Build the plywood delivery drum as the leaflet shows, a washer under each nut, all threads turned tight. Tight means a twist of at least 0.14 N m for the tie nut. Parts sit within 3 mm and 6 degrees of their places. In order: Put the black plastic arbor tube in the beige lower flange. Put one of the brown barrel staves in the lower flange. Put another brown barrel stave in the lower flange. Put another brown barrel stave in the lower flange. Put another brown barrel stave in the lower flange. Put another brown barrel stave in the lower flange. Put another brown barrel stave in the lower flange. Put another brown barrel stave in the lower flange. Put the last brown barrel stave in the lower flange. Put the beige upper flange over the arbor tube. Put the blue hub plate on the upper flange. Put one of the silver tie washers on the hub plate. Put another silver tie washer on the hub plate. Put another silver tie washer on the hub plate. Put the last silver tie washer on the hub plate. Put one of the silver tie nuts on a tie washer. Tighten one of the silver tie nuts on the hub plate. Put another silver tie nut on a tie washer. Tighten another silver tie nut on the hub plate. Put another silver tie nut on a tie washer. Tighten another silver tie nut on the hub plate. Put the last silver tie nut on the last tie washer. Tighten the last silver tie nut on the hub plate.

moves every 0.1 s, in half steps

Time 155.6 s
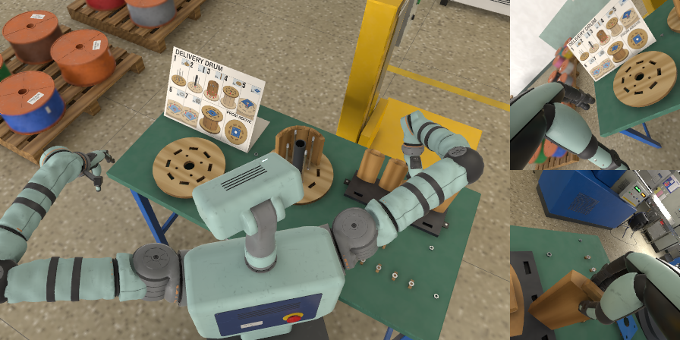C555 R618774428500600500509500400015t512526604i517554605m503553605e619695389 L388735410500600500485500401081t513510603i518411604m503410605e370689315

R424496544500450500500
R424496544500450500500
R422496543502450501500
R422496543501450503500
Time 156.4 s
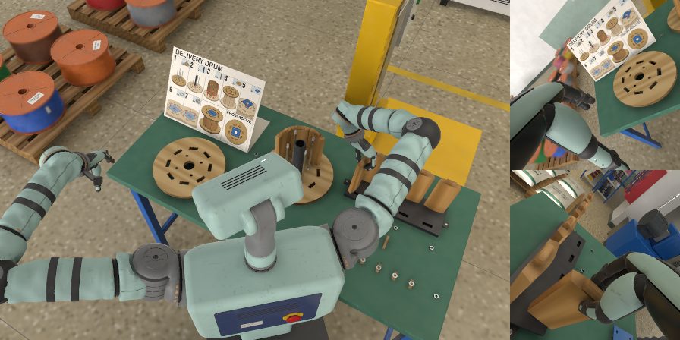C555 R584774449500600499578499437015t512526604i517553605m503553605e598693411 L388735410500600501485500401081t513510603i518411604m503410605e370689315

R424496547502450501500
R427498546502450501500
R427500546502452501500
R433502542502454501500
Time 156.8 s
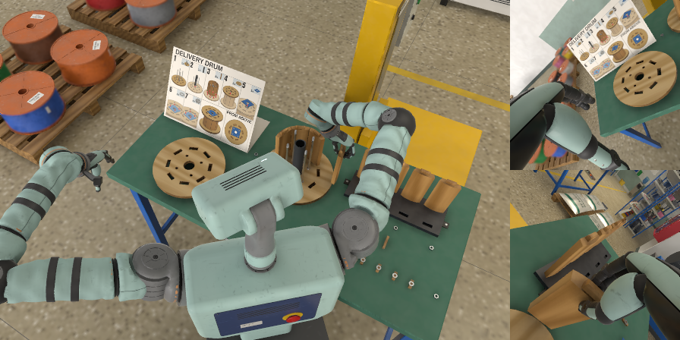C555 R569774459500600499594500466015t512526604i517553605m503553605e585693419 L388735410500600501485501401081t513510603i518411604m503410605e370689314

R446502535502462501500
R460500525502470501500
R480498512502484501500
hold
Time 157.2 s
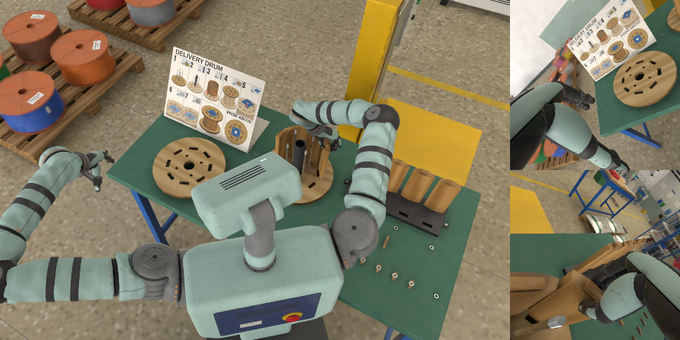C555 R557775466500600500600500493015t512526604i517553605m503553605e578694421 L387735410500600501485501401081t513510603i518411604m503410605e370689314

hold
hold
R504498497500500500500
R501496498
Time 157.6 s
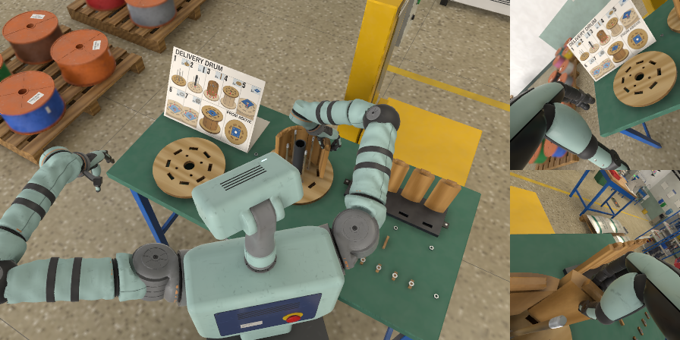C555 R558775466500600500600500493015t512526604i517553605m503553605e578694421 L388735410500600501485501401081t513510603i518411604m503410605e370689314

R496498498
R490500497504502500500
R490502497505504498500
R494502499
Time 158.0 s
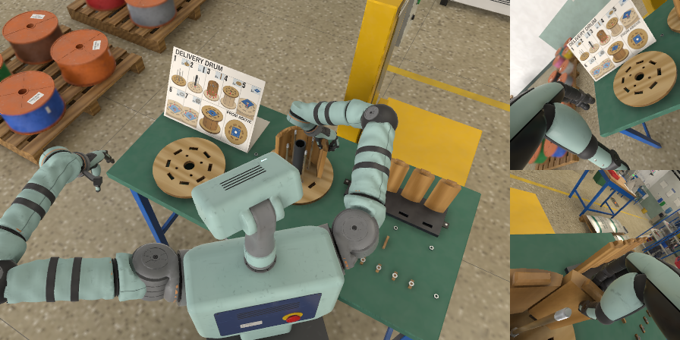C555 R556776466501600502600499491015t512526604i517553605m503553605e576694422 L388735410500600501485501401081t513510603i518411604m503410605e370689314

R498502499
R501500498502500501500
hold
hold
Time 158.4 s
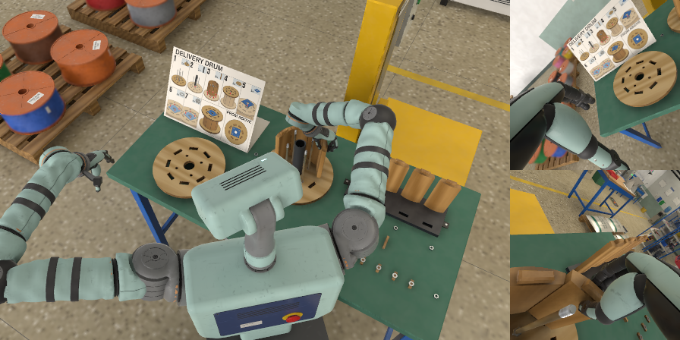C555 R555777466501600503600499491015t512526604i517553605m503553605e576695422 L388735410500600501485501401081t513510603i518411604m503410605e370689314

hold
hold
R504498497
hold
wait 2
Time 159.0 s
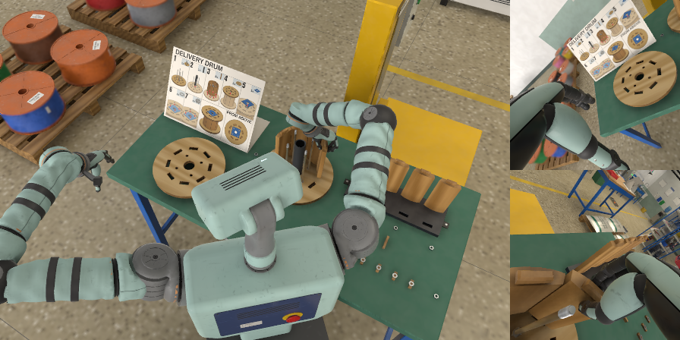C555 R555777466501600503600499491015t512526604i517553605m503553605e576695422 L388735410500600501485501401081t513510603i518411604m503410605e370689314

R503502499
R501510498
R501514498
R501512498
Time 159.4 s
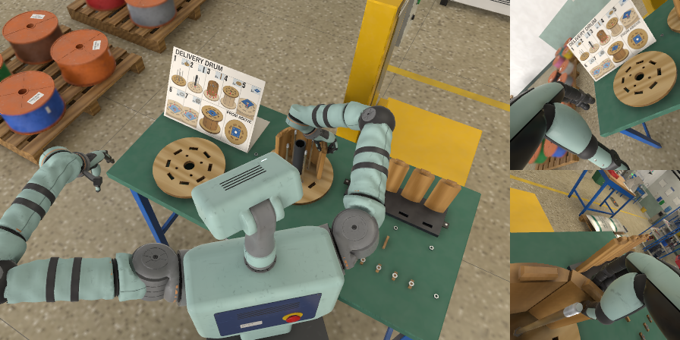C555 R555780466501600503600499491015t512526604i517553605m503553605e576697423 L388735410500600501485501401081t513510603i518411604m503410605e370689314

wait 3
R502498496t502509498i500493498m500497499
Rt499500500i500499500m500499500
R503498499t500499500i500501500m500501500
R503498499t500499500i500502500m500502500
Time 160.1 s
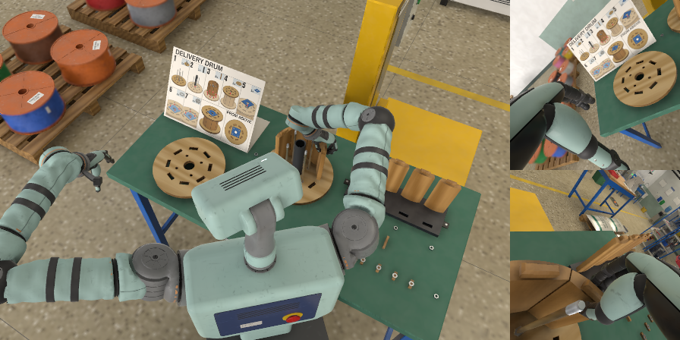C555 R555780466501600503600499491017t512524604i518554606m503554605e576697423 L388735410500600501485501401081t513510603i518411604m503410605e370689314

Rt500499500i500502500m500503500
Rt500498500i500503500m500503500
Rt500497500i500503500m500503500
hold
Rt500498500i500502500
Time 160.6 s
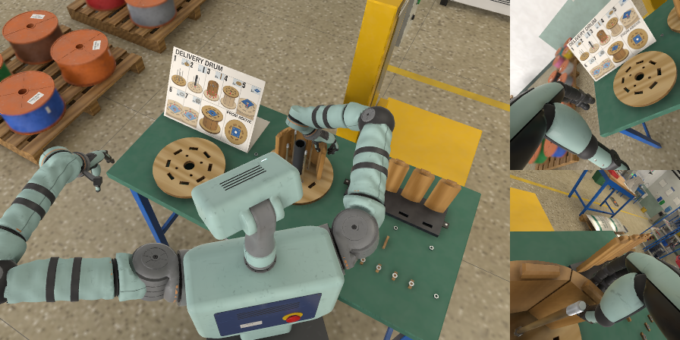C555 R555780466501600503600499491025t512521604i518559605m503558605e576697423 L388735410500600501485501401081t513510603i518411604m503410605e370689314

Rt501498500m500501500
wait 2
Rt500499500m500501500
hold
R501482498
R501458498497500501500
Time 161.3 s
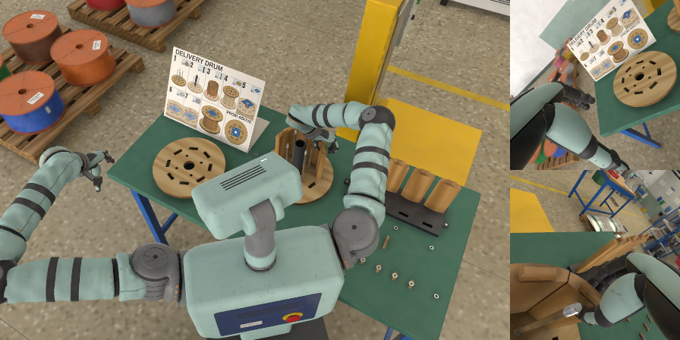C555 R555778466501600503600499491027t513520604i518559605m503560605e576696423 L388735410500600501485501401081t513510603i518411604m503410605e370689314

R505446498
R508442497497502501500
R515450497497494501500t500496500i500504500m500503500
R527466496497480501500
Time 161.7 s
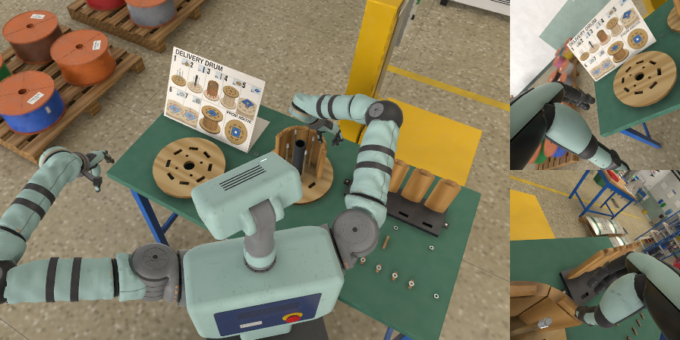C555 R558767466500600501600500495031t513518604i518561606m503561605e578689420 L387735410500600501485501401081t513510603i518411604m503410605e370689314

R544480493498466499500i500503500
R561492491498454499500
R580498489500440500500
R599502486500428500500
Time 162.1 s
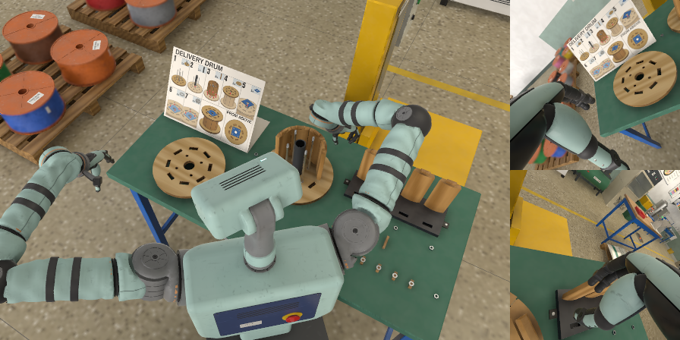C555 R572766464500600500594500535035t513516604i518563606m503563605e592684411 L387735410500600501485501401081t513510603i518411604m503410605e370689314

R603504483500422500500
R600504484499424502500
R588504487499432502500e596532401
R569504488502442501500
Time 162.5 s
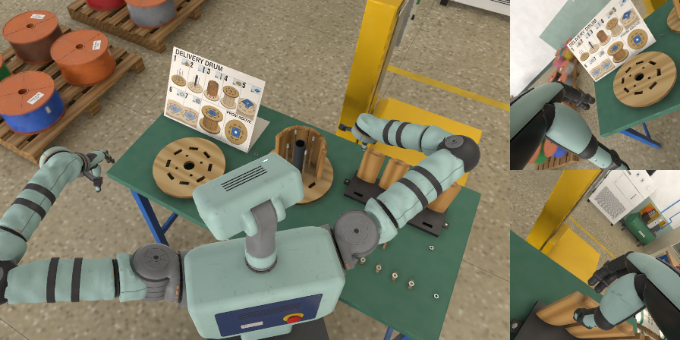C555 R593767461500600499561501579035t513516604i518563606m503563605e615688391 L388735409500600501485501401081t513510603i518411604m503410605e370689314

R551504492503458499500
R531508496500480500500
R517508497500494500500
hold
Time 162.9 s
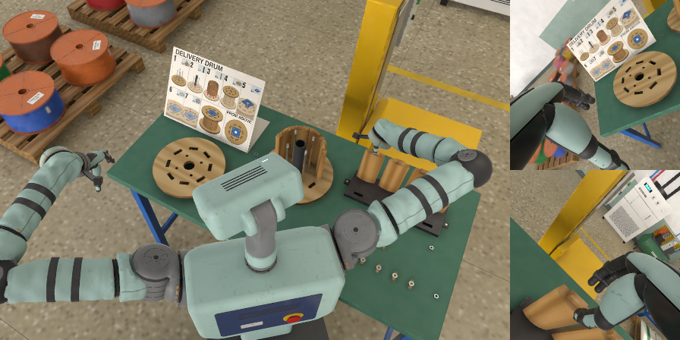C555 R599769461500600500548500588035t513516604i518563606m503563605e621691383 L388735410500600501485501401081t513510603i518411604m503410605e370689315

hold
hold
hold
R499514497
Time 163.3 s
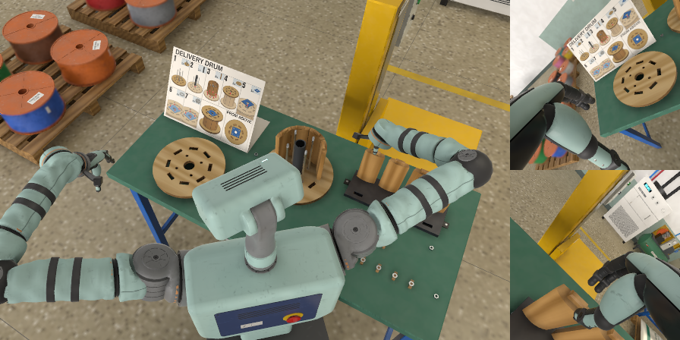C555 R599769461500600500549500587035t513516604i518563606m503563605e621691382 L388735410500600501485501401081t513510603i518411604m503410605e370689315

R496530498500502500500
R496534500
R496532498
R499528497
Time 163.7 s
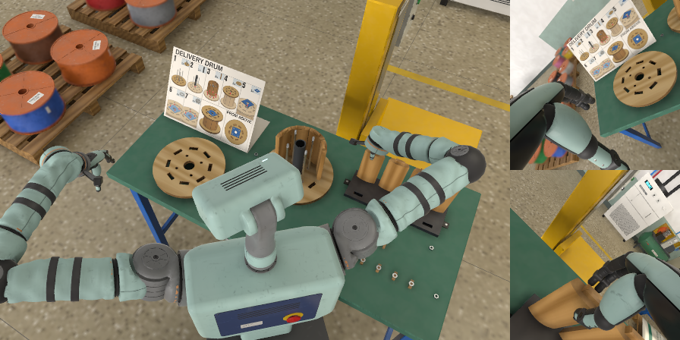C555 R598778461500600500549500587035t513516604i518563606m503563605e619692386 L388735410500600500485500401081t513510603i518411604m503410605e370689315

R501522498
R501512498
hold
hold
Rt500502501i500497500m500498501
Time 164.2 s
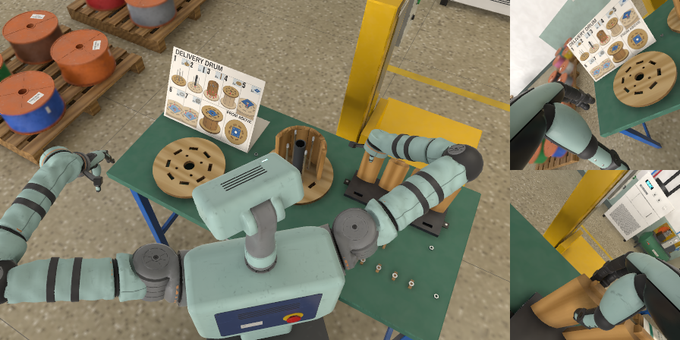C555 R598780461500600500549500587035t513516604i518563606m503563605e619693388 L388735410500600501485501401081t513510603i518411604m503410605e370689315

Rt500508501i500491500m500492501
Rt500512500i500487500m500488500
Rt500504499i500497499m500498499
Rt501509497i500494498m500496498
